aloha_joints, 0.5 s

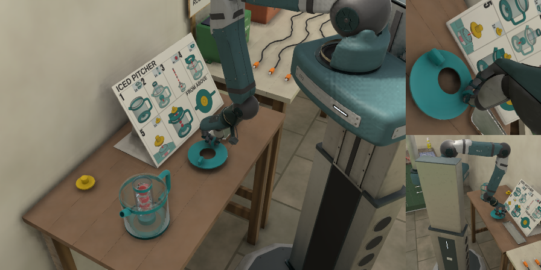R joints 68 88 112 -59 -23, 202 -349 45, -19 -17 -97, 65 -76 0, 4, tips 16 37 124, 22 56 125, 4 56 125. Torso joints 935. Base. Camera 679 581 974, -32 -68 -65, -90 43 0
[1.185, 1.527, 1.956, -1.032, -0.406, 0.04, 0.016, 0.037, 0.124, 0.022, 0.056, 0.125, 0.004, 0.056, 0.125, 0.935, 0.000, 0.000, 0.000]

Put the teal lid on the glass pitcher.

[1.023, 1.253, 2.164, -0.958, -0.382, 0.00, 0.017, 0.058, 0.116, 0.020, 0.042, 0.119, 0.004, 0.048, 0.122, 0.935, 0.000, 0.000, 0.000]
